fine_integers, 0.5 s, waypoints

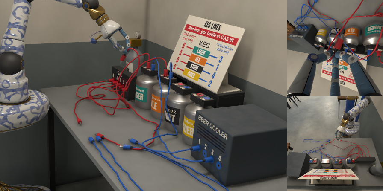R 517 -217 1113, 52 -39 -76, 66 75 7, 2, tips 0 -13 148, 5 5 147, -6 5 147. Base. Camera -202 -1684 1478, 46 82 -33, 88 -47 6
51679,-21697,111281,8960,22781,-2340,226,0,-1324,14767,470,464,14721,-604,454,14665,0,0,0

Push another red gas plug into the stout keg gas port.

61655,-30689,112729,6641,20538,-2865,0,0,-191,14218,-650,-367,13979,406,-252,14029,-14,-3,-2
